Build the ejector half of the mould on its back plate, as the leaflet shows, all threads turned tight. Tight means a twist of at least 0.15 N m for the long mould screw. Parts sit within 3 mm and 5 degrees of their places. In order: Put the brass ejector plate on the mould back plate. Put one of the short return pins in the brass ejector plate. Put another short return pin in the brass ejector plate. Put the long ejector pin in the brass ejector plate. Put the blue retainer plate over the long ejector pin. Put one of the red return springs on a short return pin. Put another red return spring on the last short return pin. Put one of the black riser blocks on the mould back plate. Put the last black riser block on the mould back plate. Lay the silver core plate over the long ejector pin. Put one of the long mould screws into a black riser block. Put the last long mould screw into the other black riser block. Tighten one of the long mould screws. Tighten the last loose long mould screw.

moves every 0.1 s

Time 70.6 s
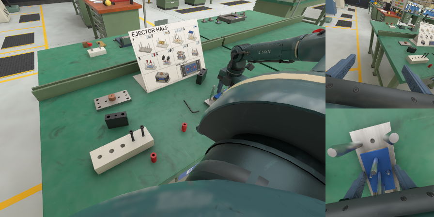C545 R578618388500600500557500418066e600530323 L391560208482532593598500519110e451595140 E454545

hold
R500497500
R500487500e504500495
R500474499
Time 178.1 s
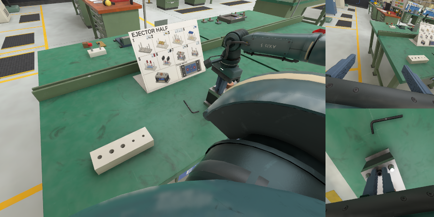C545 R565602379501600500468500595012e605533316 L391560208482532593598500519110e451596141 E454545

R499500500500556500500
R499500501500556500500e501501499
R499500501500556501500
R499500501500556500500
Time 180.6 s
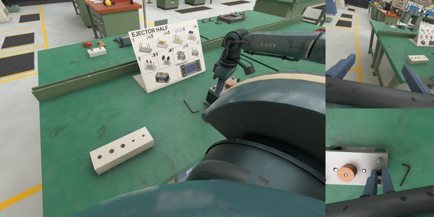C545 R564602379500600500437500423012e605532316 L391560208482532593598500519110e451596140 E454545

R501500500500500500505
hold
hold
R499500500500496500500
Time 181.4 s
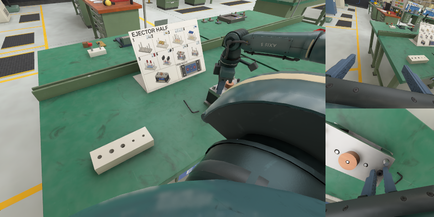C545 R565602379500600500486500401017e605532316 L391560208482532593598500519110e451596140 E454545

R500500501500444500500
R500500500500444500500
R500500500500444500500e501502499
R500500500500444500500
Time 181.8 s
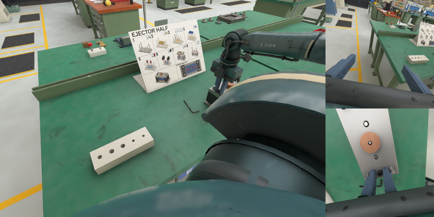C545 R565603379500600500564499423017e605533316 L391560208482532593598500519110e451596140 E454545

R500500500500444500500
R500500500500444500500
R500500500500444501500e501503499
R500500500500444501500
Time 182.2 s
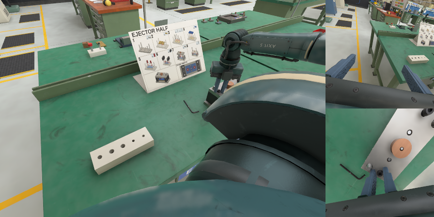C545 R565603379500600500600500495017e605533316 L391560208482532593598500519110e451596141 E454545

R500500500500444500500
R500500500500444500500
R500500500500444500500
R500500500501444500500e501502499
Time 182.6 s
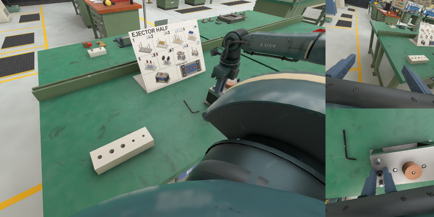C545 R565603379500600499571500571017e605533316 L391560208482532593598500519110e451596140 E454545

R500500500501444500500
R500500500500444500500
R500500500499444500500
R500500500500444500500e501503499
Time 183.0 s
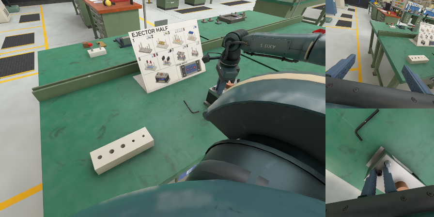C545 R565603379500600500495500600017e605533316 L391560208482532593598500519110e451596141 E454545

R500500500500444500500
R500499500500444500500
R500500500500444500500
R500500500500444500500
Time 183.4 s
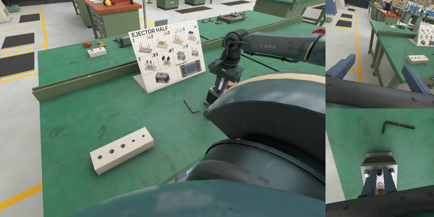C545 R565603379500600500423500563017e606533316 L391560208482532593598500519110e451596141 E454545

R500500500500444500500e501503499
R500500500500444500500
R499500500500444500500
R500500500500448500500
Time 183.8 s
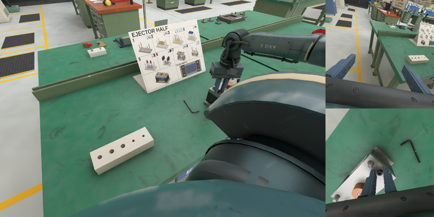C545 R565602379500600500401500485017e606534316 L391560208482532593598500519110e451596141 E454545

R500500500500467500500
hold
hold
R500500500500500500490
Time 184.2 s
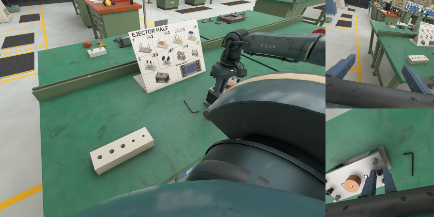C545 R565603379500600500410500457017e606533316 L391560208482532593598500519110e451596141 E454545

hold
hold
hold
R500500500500504500500
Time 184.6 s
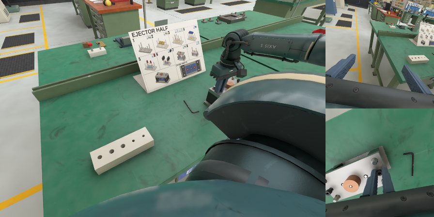C545 R565603379500600500410500457012e606533316 L391560208482532593598500519110e451596141 E454545

R500500500500523500500
R500500500499544500500e501503499
R500500500499554500500
R500500500500556500500
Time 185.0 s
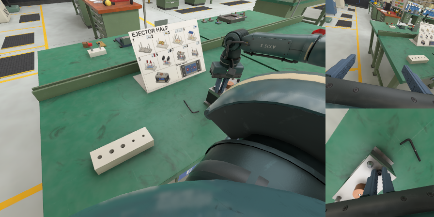C545 R565602379500600500400500510012e605534316 L391560208482532593598500519110e451596140 E454545

R500500500500556500500
R500500500500556500500
R499500500500556500500e501502499
R499500500500556500500
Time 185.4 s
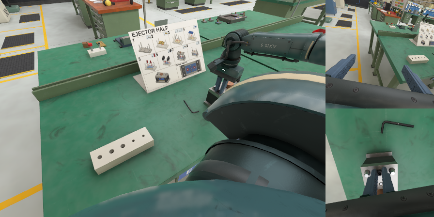C545 R565603379500600500441500580012e606533316 L391560208482532593598500519110e451596141 E454545

R499500500500556500500
R499500500500556500500
R499500501500556500500e500500500
R499500501500555500500
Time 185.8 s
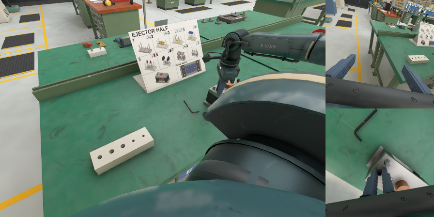C545 R565603379500600500520500598012e605533316 L391560208482532593598500519110e451596141 E454545

R499500501500555500500
R499500501500556500500e500500500
R499500501500556500500
R499500501500556500500
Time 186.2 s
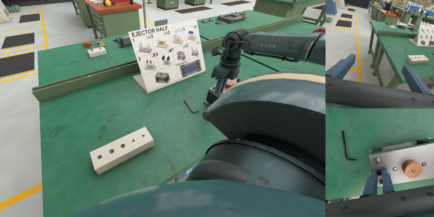C545 R565602379500600500585500552012e605533316 L391560208482532593598500519110e451596141 E454545

R499500502500556500500e501501499
R500500502501556500500
R500500502501556500500
R500500502500556500500
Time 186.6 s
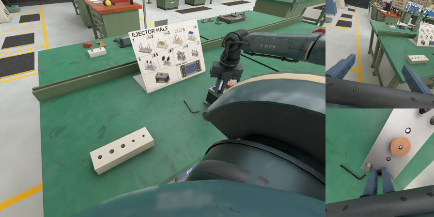C545 R565603379500600500596500472012e605533316 L391560208482532593598500519110e451596141 E454545

R500500502500556500500e500501500
R500500502500556500500
R500500502500556499500
R501500501500556499500e501501499
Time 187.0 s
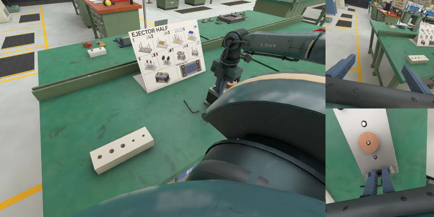C545 R564602379500600499544499410012e605532316 L391560208482532593598500519110e451596141 E454545

R501500501500556500500
R501500501500557500500
R501500501500557500500
R501500501500552499500
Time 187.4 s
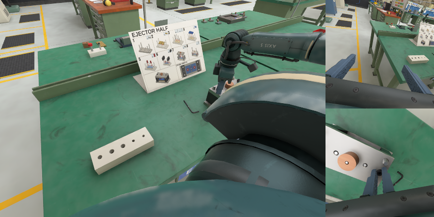C545 R564603379500600500462500407012e605532316 L391560208482532593598500519110e451596141 E454545

R501500501500533499500
R500500500500512500500
Re501503499
hold
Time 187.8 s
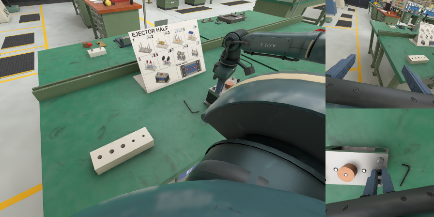C545 R564603379500600500437500422012e605532316 L391560208482532593598500519110e451596140 E454545

hold
R501500500500500500510
R501500500500500500505
hold
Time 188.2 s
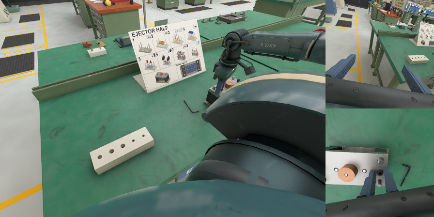C545 R565603379500600500437500422017e605532316 L391560208482532593598500519110e451596140 E454545

hold
R499500500500496500500
R499500500500477500500
R500500500500456500500
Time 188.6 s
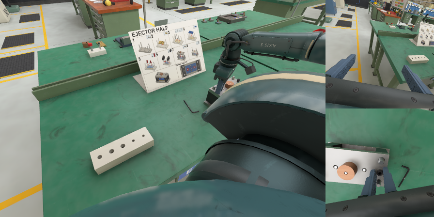C545 R565603379500600500449500414017e605532316 L391560208482532593598500519110e451596140 E454545

R500500500500446500500
R500500500500444500500e501503499
R500500500500444500500
R500500501500444500500
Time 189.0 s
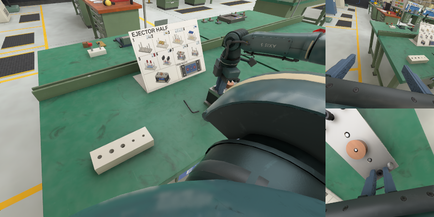C545 R565602379500600500527500404017e605533316 L391560208482532593598500519110e451596140 E454545

R500500500500444500500
R500500500500444500500
R500500500500444500500e501502499
R500500500500444500500
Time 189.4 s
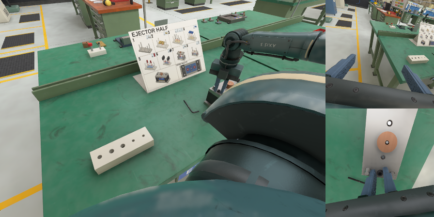C545 R565602379500600500590499456017e605532316 L391560208482532593598500519110e451596140 E454545

R500500500500444501500
R500500500500444500500
R500500500501444500500e501503499
R500500500500444500500
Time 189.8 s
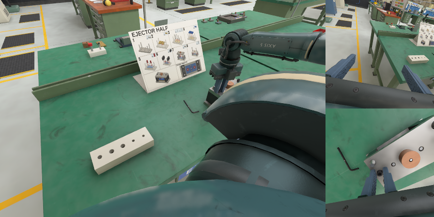C545 R565603379500600500593500537017e605533316 L391560208482532593598500519110e451596140 E454545

R500500500500445500500
R500500500500444500500
R500500500500444500500
R500500500500444500500e501503499
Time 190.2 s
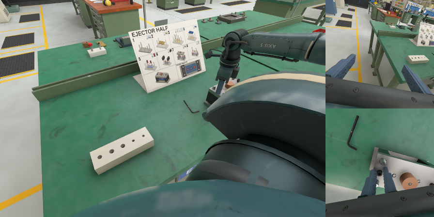C545 R565603379500600500536500593017e605533316 L391560208482532593598500519110e451596140 E454545

R500500500500444500500
R500500500500444500500
R500500500500444500500
R500500500499444500500
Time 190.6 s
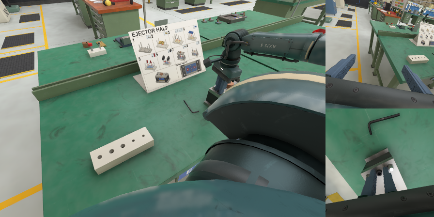C545 R565602379500600500455500589017e605533316 L391560208482532593598500519110e451596140 E454545

R500500500499444500500e501503499
R500500500500444500500
R500499500500444500500
R500499500500445500500
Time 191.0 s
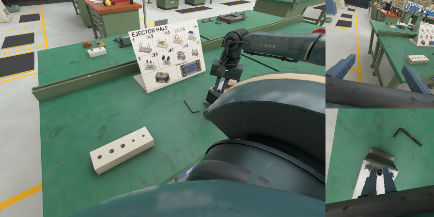C545 R565602379500600500404500526017e605533316 L391560208482532593598500519110e451596140 E454545

R500500500500444500500
R500501500500448500500e501502499
R500500500500467500500
R500500500500488500500
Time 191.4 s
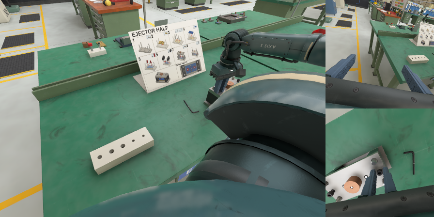C545 R565602379500600500409500459017e605534316 L391560208482532593598500519110e451596140 E454545

hold
R500500500500500500483
hold
hold
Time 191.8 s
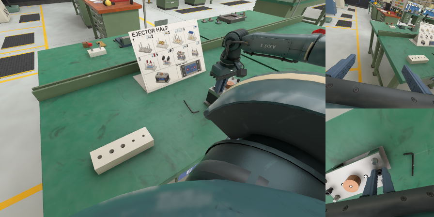C545 R565602379500600500410500457012e605534316 L391560208482532593598500519110e451596140 E454545

hold
R500500500500504500500
R500500500500522500500
R500500500500542500500
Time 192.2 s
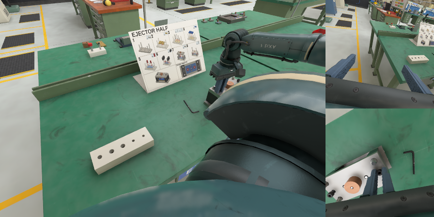C545 R565602379500600500405500470012e605534316 L391560208482532593598500519110e451596140 E454545

R500500500500551500500e500500500
R500500500500553500500
R500500500500553500500
R500500500500553500500e501501499
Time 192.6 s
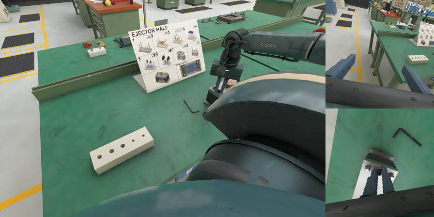C545 R565602379500600500411500545012e605533316 L391560208482532593598500519110e451595140 E454545

R500500500500553500500
R499500500500553500500
R499500500500553500500
R499500500500553500500e500501500
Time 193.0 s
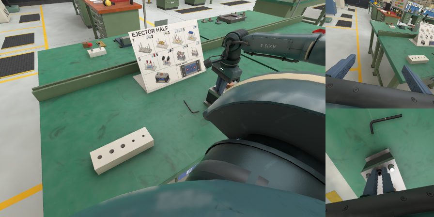C545 R565603379500600500469500595012e605533316 L391560208482532593598500519110e451596141 E454545

R499500501500553500500
R499500501500553500500
R499500501500554500500
R499500501500553500500e501502499
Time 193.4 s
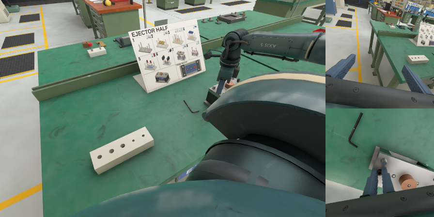C545 R565602379501600500547500589012e605532316 L391560208482532593598500519110e451596141 E454545

R499500501500553500500
R499500501500553500500
R499500501501553500500
R500500502501553500500
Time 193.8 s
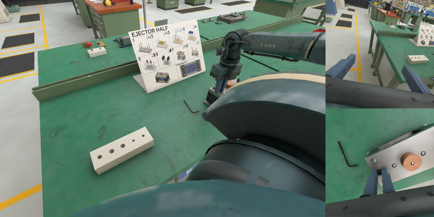C545 R565602379500600499596500529012e605532316 L391560208482532593598500519110e451596141 E454545

R500500502500553500500e501502499
R500500502500550500500
R500500501500532500500
R500500500500512500500
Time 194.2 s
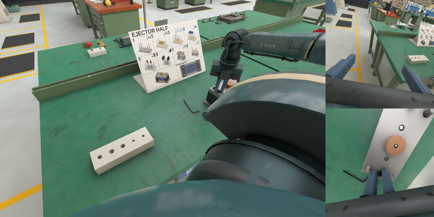C545 R565603379500600500594500465012e605533316 L391560208482532593598500519110e451596140 E454545

hold
hold
R499500500500520500500
R499500500500536500500
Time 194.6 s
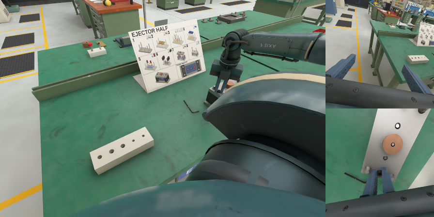C545 R565603379500600500588500453012e605533316 L391560208482532593598500519110e451596140 E454545

R499500500500527500500
hold
hold
hold
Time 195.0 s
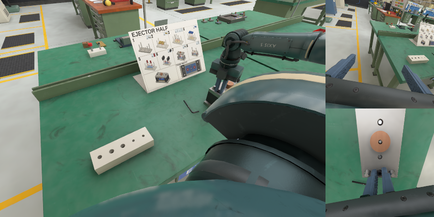C545 R565603379500600500575500434011e605532316 L391560208482532593598500519110e451596141 E454545

R500500501500516500500
R500500501500532500500e501503499
R499500500500539500500
R499500500500539500500
